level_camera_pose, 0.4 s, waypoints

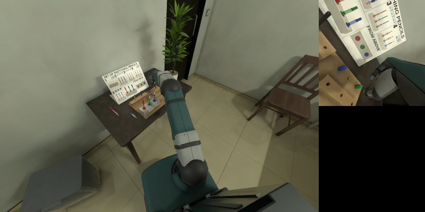R -49 642 861, 28 91 32, -64 -7 76, 14, tips 15 27 124, 15 67 125, 6 44 74. Base. Camera 728, 0 75 66, 100 0 0
R488661465528591532436493576014t500500500i500500500m500500500 B500500500

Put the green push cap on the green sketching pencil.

R491666470528590532437492577014
